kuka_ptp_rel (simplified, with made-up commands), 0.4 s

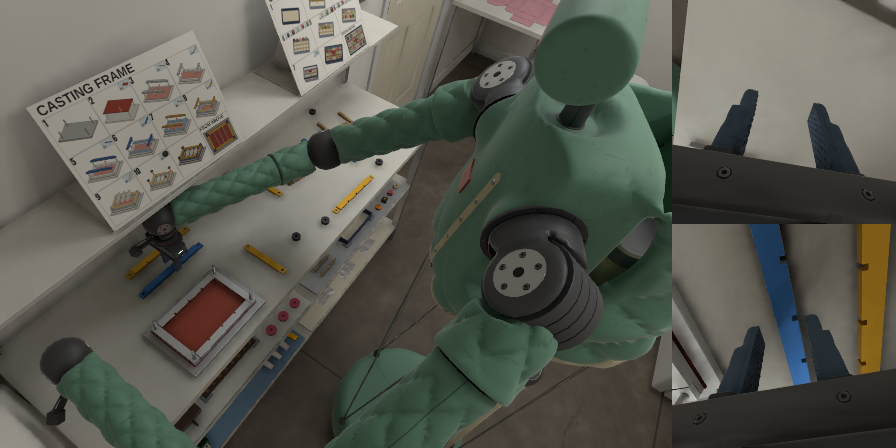R joints 45 17 -59 70 46 -86 -23, 852 -60 858, 0 0 -100, 91 -42 0, 37. L joints 40 39 -47 81 53 -90 -79, 844 359 935, 0 0 -100, 96 -28 0, 46. Torso joints 942. Base. Camera 389 625 2027, 1 -63 -78, -98 -15 12

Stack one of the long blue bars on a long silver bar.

R: PTP_REL {A1 -0.28, A2 -1.12, A3 -0.17, A4 -2.97, A5 -0.52, A6 1.86, A7 -0.85}
R: GRIP(37.5)
L: PTP_REL {A1 -0.01, A2 0.01, A3 -0.01, A4 0.08, A5 -0.02, A6 -0.03, A7 0.06}
